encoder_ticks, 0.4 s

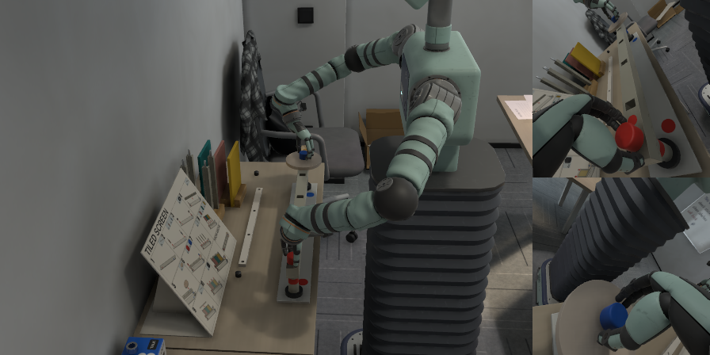R joints 38 59 -56 85 135 -95 -78, 362 -282 147, 1 1 -100, -61 80 0, 43, tips 13 11 105, 18 67 105, 3 67 105. L joints 30 73 -62 102 111 -39 -43, 365 290 133, -1 0 -100, -39 92 1, 43, tips 12 -11 104, 17 -67 105, 3 -67 106. Torso joints 414. Base. Camera 252 1640 1146, 11 -86 -49, -99 -10 -4
2477,2721,1414,3016,3585,968,1164,43,13,11,105,18,67,105,3,67,105,2385,2880,1347,3203,3316,1609,1558,43,12,-11,104,17,-67,105,3,-67,106,414,0,0,2048

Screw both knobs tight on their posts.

2573,2646,1332,2965,3621,712,1020,44,13,11,105,18,67,105,3,67,105,2211,2855,1506,3342,2686,1607,2377,44,12,-11,104,17,-67,105,3,-68,105,413,0,0,2048
